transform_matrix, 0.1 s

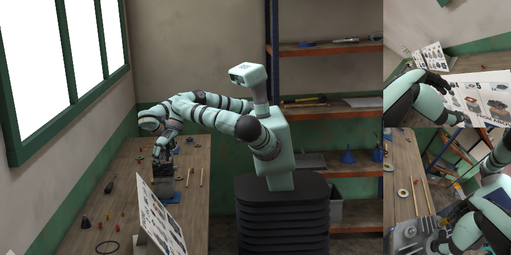R 478 0 222, 0 1 -100, -79 -61 0, 12, tips 14 22 91, 14 57 92, 6 37 63. L 448 403 330, 9 2 -100, -49 -87 -6, 44, tips 13 -10 105, 18 -67 105, 4 -68 105. Base. Camera 225 1893 886, 7 -96 -28, -100 -5 -7
right matrix: 0.609 -0.793 0.001 0.478 -0.793 -0.609 0.006 0.000 -0.004 -0.004 -1.000 0.222; gripper: 0.012; thumb: 0.014 0.022 0.091; index: 0.014 0.057 0.092; middle: 0.006 0.037 0.063
left matrix: 0.865 -0.494 0.086 0.448 -0.497 -0.868 0.017 0.403 0.066 -0.058 -0.996 0.330; gripper: 0.044; thumb: 0.013 -0.010 0.105; index: 0.018 -0.067 0.105; middle: 0.004 -0.068 0.105
base: 0.000 0.000 0.000

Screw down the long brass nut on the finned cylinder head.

right matrix: 0.897 -0.443 0.001 0.477 -0.443 -0.897 -0.003 -0.003 0.003 0.003 -1.000 0.222; gripper: 0.013; middle: 0.005 0.037 0.062
left matrix: 0.865 -0.494 0.086 0.448 -0.497 -0.867 0.019 0.401 0.065 -0.059 -0.996 0.331; middle: 0.004 -0.067 0.105
